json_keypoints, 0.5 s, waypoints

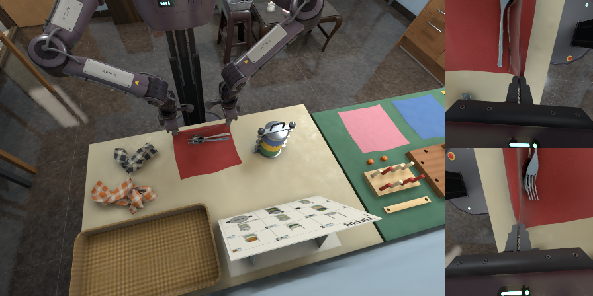R 363 -117 70, 0 0 -100, 100 -1 0, 2. L 366 128 69, 0 0 -100, -100 1 0, 2. Base. Camera 935 -48 844, -49 13 -86, 24 97 1
{"right": {"points": [362.5, -117.4, 189.7, 351.6, -117.0, 69.7, 373.5, -117.2, 69.7]}, "left": {"points": [365.9, 128.1, 189.5, 354.7, 128.2, 69.5, 376.6, 128.0, 69.4]}, "base": [0.0, 0.0, 0.000]}

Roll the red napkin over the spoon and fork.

{"right": {"points": [343.6, -117.2, 189.7, 333.3, -117.1, 69.7, 354.0, -117.2, 69.7]}, "left": {"points": [345.9, 128.8, 188.9, 335.6, 129.0, 68.9, 355.6, 128.8, 68.9]}, "base": [0.1, 0.0, 0.000]}
